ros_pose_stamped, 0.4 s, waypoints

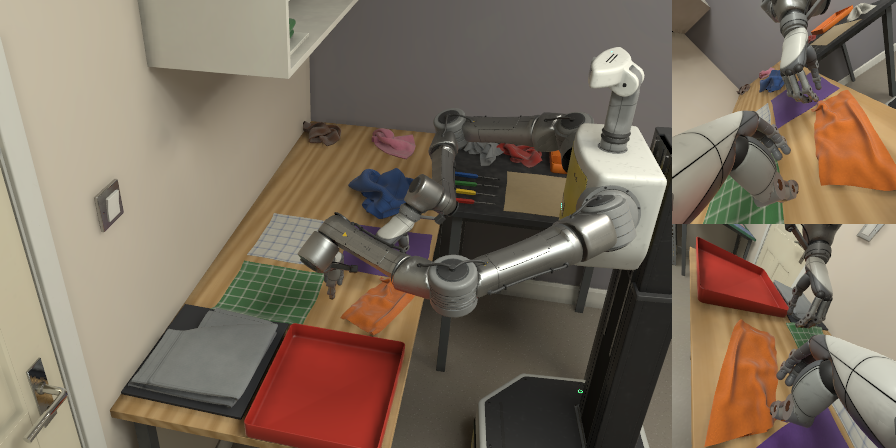R 579 10 78, 1 2 -100, 79 61 2, 32, tips 15 27 135, 25 75 135, 6 75 135, -11 75 131. L 716 161 98, -1 -9 -100, 3 100 -9, 39, tips 14 -23 134, 25 -78 135, 6 -78 135, -11 -79 131. Base. Camera 493 1594 1195, 13 -84 -53, -99 -15 0
right_pose: {position: {x: 0.5793, y: 0.0101, z: 0.0781}, orientation: {x: 0.443, y: 0.896, z: 0.011, w: 0.001}}
right_gripper: {position: 0.0320}
right_thumb: {thumb_x: 0.0146, thumb_y: 0.0267, thumb_z: 0.1346}
right_index: {index_x: 0.0251, index_y: 0.0752, index_z: 0.1354}
right_middle: {middle_x: 0.0062, middle_y: 0.0748, middle_z: 0.1352}
right_ring: {ring_x: -0.0114, ring_y: 0.0751, ring_z: 0.1311}
left_pose: {position: {x: 0.7160, y: 0.1612, z: 0.0976}, orientation: {x: -0.014, y: -0.999, z: 0.046, w: 0.005}}
left_gripper: {position: 0.0386}
left_thumb: {thumb_x: 0.0141, thumb_y: -0.0233, thumb_z: 0.1339}
left_index: {index_x: 0.0246, index_y: -0.0781, index_z: 0.1352}
left_middle: {middle_x: 0.0063, middle_y: -0.0781, middle_z: 0.1351}
left_ring: {ring_x: -0.0115, ring_y: -0.0790, ring_z: 0.1313}
base: {forward: 0.0000, left: 0.0000, turn_left: 0.000}

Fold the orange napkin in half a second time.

right_pose: {position: {x: 0.5866, y: -0.0055, z: 0.0556}, orientation: {x: 0.640, y: 0.768, z: -0.001, w: -0.007}}
right_gripper: {position: 0.0323}
right_thumb: {thumb_x: 0.0145, thumb_y: 0.0269, thumb_z: 0.1346}
right_index: {index_x: 0.0255, index_y: 0.0752, index_z: 0.1352}
right_middle: {middle_x: 0.0062, middle_y: 0.0745, middle_z: 0.1348}
right_ring: {ring_x: -0.0114, ring_y: 0.0752, ring_z: 0.1311}
left_pose: {position: {x: 0.7160, y: 0.1613, z: 0.0974}, orientation: {x: -0.014, y: -0.999, z: 0.046, w: 0.005}}
left_gripper: {position: 0.0379}
left_thumb: {thumb_x: 0.0140, thumb_y: -0.0238, thumb_z: 0.1339}
left_index: {index_x: 0.0246, index_y: -0.0783, index_z: 0.1353}
left_middle: {middle_x: 0.0063, middle_y: -0.0777, middle_z: 0.1353}
left_ring: {ring_x: -0.0115, ring_y: -0.0791, ring_z: 0.1313}
